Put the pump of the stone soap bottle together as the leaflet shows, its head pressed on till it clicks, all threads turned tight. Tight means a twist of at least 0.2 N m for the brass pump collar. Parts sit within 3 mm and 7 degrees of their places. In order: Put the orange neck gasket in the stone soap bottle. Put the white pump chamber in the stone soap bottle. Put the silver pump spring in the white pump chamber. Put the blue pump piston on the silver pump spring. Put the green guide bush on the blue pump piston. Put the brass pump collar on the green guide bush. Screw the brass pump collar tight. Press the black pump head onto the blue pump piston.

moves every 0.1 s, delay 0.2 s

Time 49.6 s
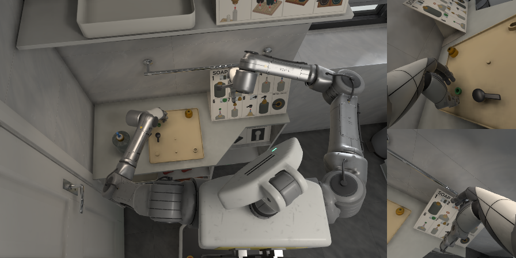C566 R534758412500600500501500600103t509490633i525612635m507613635r489613631e621705374 L446838408491599510423500436041t514478635i526421635m507421636r489456571e420772304

L501507499t501493500i500505500m500506500
L501509499
L500508499t501494500i500505500m500506500
L500506499t501495500i500505500m500506500
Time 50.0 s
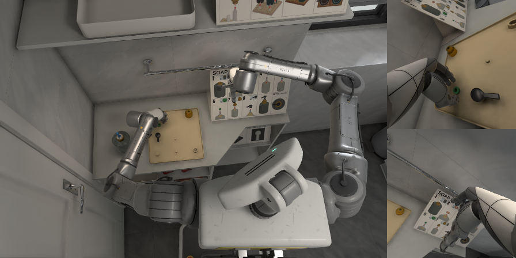C566 R534758411500600500501500600103t509490633i525612635m507613635r489613631e621705374 L446840408491599510423500436035t514475635i526423635m507424636r489456571e421772304

L501504499t501495500i500505500m500506500
Lt501495500i500505500m500506500
Lt501495500i500505500m500506500
Lt501495500i500505500m500506500
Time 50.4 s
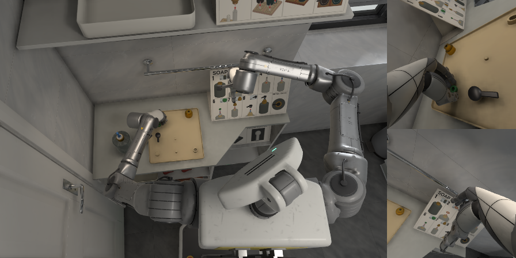C566 R534758412500600500501500600103t509490633i525612635m507613635r489613631e621705374 L446843408491599510423500436019t516467635i526430635m507432636r489456571e422773304

Lt500500499i500505500m500501499
Li500505500
L500497499t501497499i500501500m500503499
L500491499500499500500t501491499i499501499m500505499
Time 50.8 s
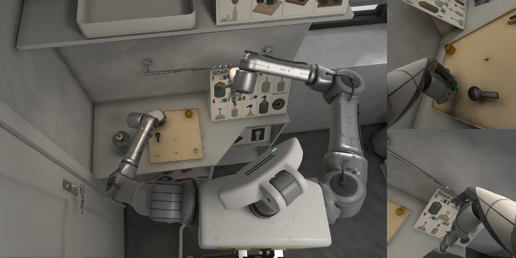C566 R534758412500600500501500600103t509490633i525612635m507613635r489613631e621705374 L446843408491599510423500436015t516466635i526436636m507435636r489456571e422773304

L500484498500498500500t501488497i499502498m499506498r500500497
L499474496501496500500t501489497i499504498e497500493
L496464492500493500500t501490497m500507497r500500497e494500488
L491457487500492500500t501490498i499505499r500500497
